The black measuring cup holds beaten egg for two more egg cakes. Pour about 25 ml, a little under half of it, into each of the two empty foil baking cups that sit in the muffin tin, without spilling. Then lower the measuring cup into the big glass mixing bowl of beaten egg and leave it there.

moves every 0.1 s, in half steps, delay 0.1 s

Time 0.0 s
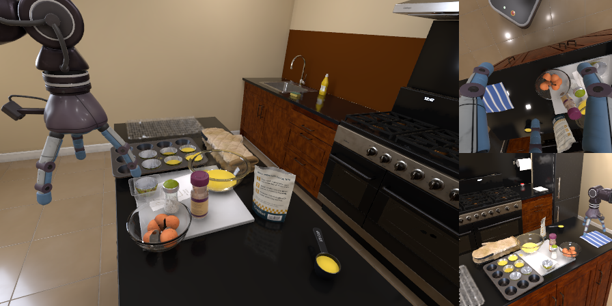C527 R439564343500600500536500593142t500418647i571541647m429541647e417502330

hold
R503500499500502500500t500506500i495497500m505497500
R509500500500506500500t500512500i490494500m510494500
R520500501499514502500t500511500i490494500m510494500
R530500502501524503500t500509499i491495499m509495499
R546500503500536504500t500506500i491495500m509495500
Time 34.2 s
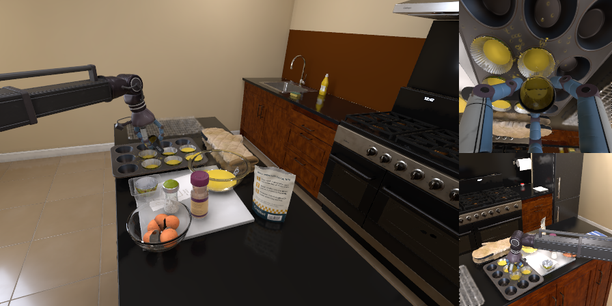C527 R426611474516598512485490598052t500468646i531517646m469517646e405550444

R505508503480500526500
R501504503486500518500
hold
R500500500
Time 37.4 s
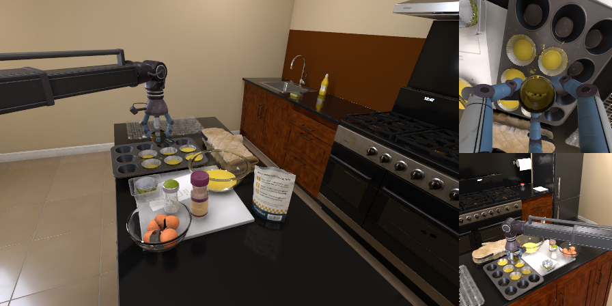C527 R438600468501600491471509595052t500468646i531517646m469517646e424539452

R591490454470466503500
R593488453469466500500
R594484451470466498500
R595482454471466496500
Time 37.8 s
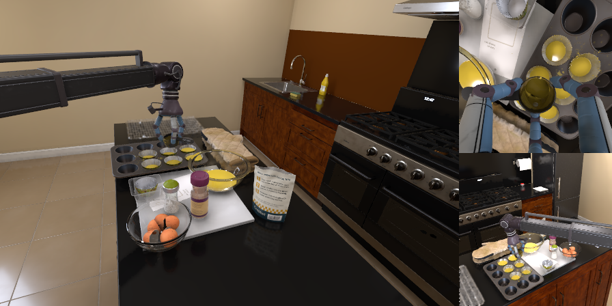C527 R451599461503597476455523586052t500468646i531517646m469517646e434539454

R596482452474464494500
R600482450481464488500
R600486448488462485500
R601486446493460483500
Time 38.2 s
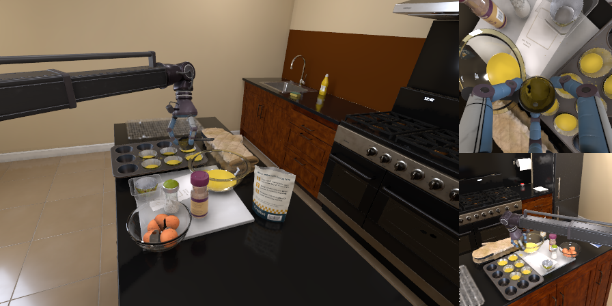C527 R470596451515592464438537569052t500468646i531517646m469517646e446539452

R601488446496458482500
R601486446497458480500
R596486448498460481500
R590488451498464481500
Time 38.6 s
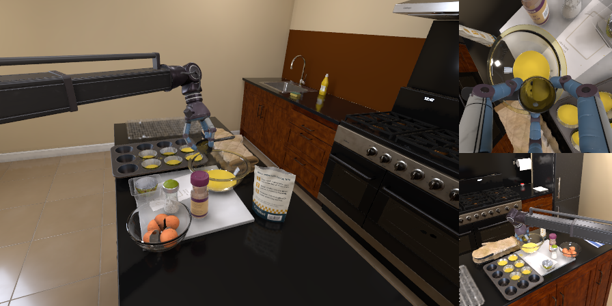C527 R487594442532589468428545552052t500468646i531517646m469517646e452539442

R574490459501468485500
R562490466499474488500
R543492477500482491500
R530492486501488494500
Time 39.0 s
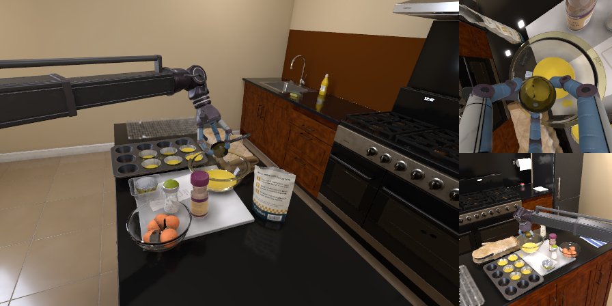C527 R499592436544586474424551540052t500468646i531517646m469517646e455539433

R515496492
hold
hold
hold
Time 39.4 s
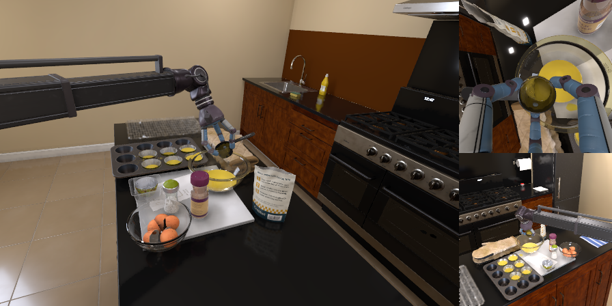C527 R501592435546586476423552538052t500468646i531517646m469517646e456539431

hold
hold
hold
hold
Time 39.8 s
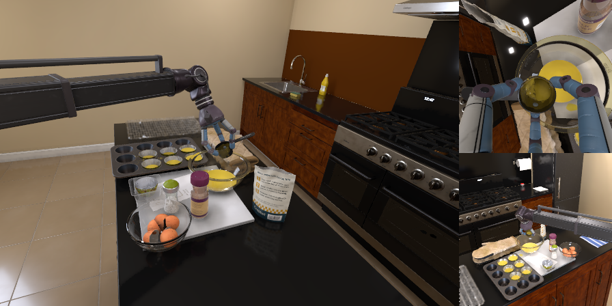C527 R501592435546586475423552538052t500468646i531517646m469517646e456539431

hold
R500506500e500508500
R500520500e500520500
R500538500e501538498
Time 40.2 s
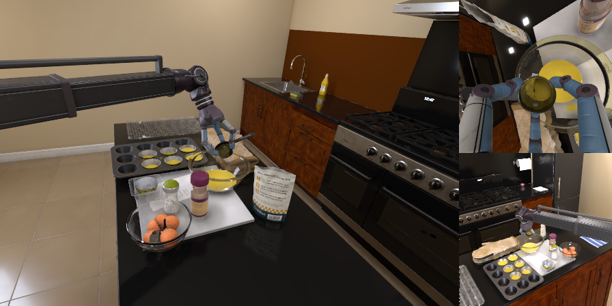C527 R501593435546586475423552538052t500468646i531517646m469517646e456540431

R500556500e504550497
R500570500e506556496
R500570500e506558496
R501568498e504558497
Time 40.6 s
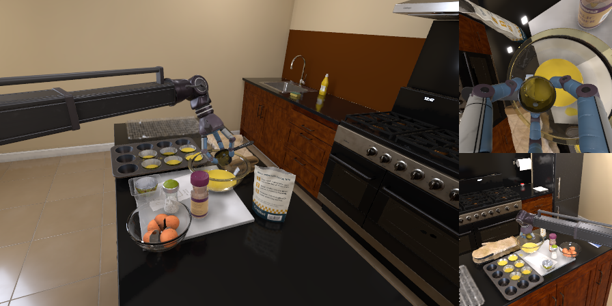C527 R501602435544586476423550539052t500468646i531517646m469517646e457549431

R500566500e501558498
R498566499e501558498
R498566499e500558500
R500562500e498558499
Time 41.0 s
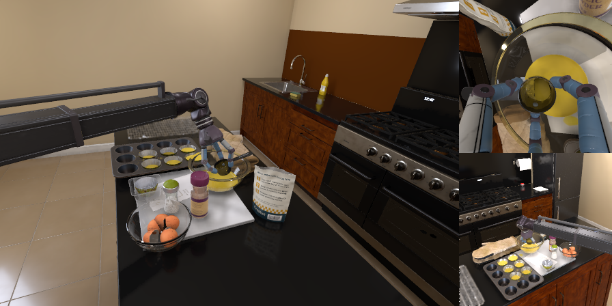C527 R500612435544586476423550539052t500468646i531517646m469517646e457559431

R500552500e495558502
R500536500e496542503
hold
hold
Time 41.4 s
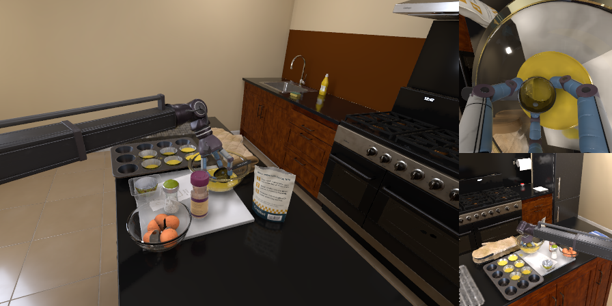C527 R501619435546586475423552538052t500468646i531517646m469517646e456566431

hold
R500500500
hold
hold
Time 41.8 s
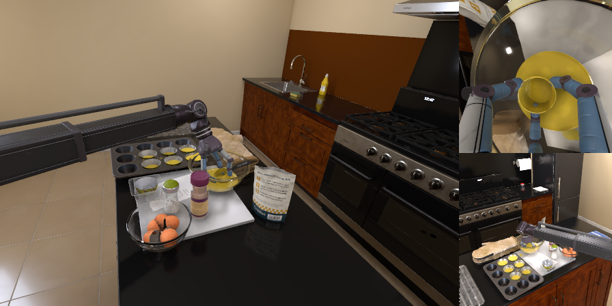C527 R501619435546586475423552538052t500468646i531517646m469517646e456567431

hold
Rt500504499i494497499m506497499
Rt500499500i499500500m501500500
Ri501500500m499500500
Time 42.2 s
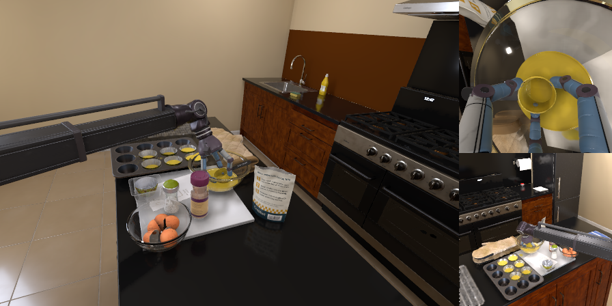C527 R501619435546586475423552538054t500468646i531517646m468518647e456567431

Rt500498500i501501500m499501500
Rt500498500i502501500m498501500
Rt500497500i502501500m498501500
Rt500491500i507504500m493504500
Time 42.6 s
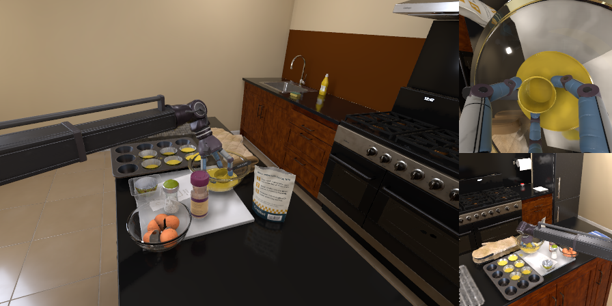C527 R501619435546586475423552538059t500465646i533519647m466519647e456567431

Rt500490500i507504500m493504500
Rt500492500m495503500
Rm498502500
Rt500498500i501501500
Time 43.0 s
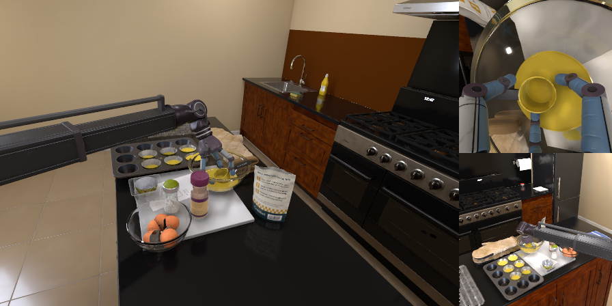C527 R501619435546586475423552538075t500455646i540522647m460522647e456567431

hold
hold
hold
R500498500
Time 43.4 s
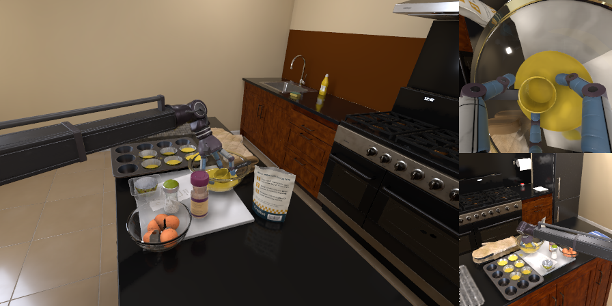C527 R501619435546586475423552538076t500454646i540523647m460523647e456567431

R500488500e500488500
R500470500e500472500
R500452500e500454500
R500436500e496446503
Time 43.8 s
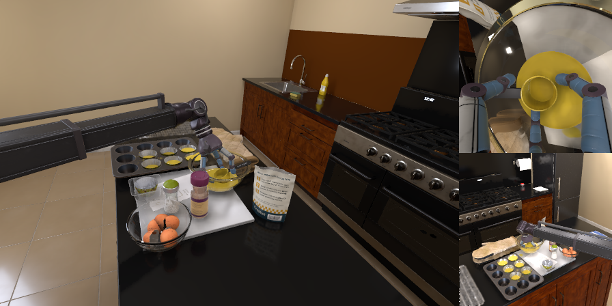C527 R501616435546586475423552538076t500454646i540523647m460523647e456563431

R500428500e494442504
R500428500e495442502
R501430498e496442500
R501432498e498442499
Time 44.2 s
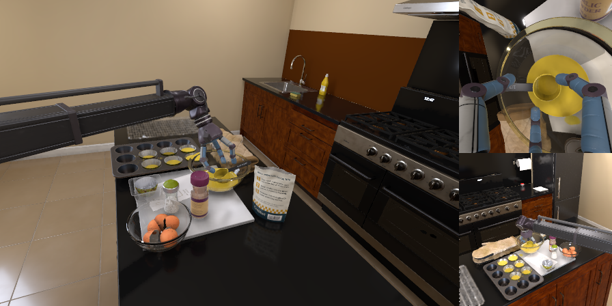C527 R501605435547585475424553538076t500454646i540523647m460523647e455553431

R501434498e500442500
R500434500e500442500
R500434500e500442500
R500438500e501442498
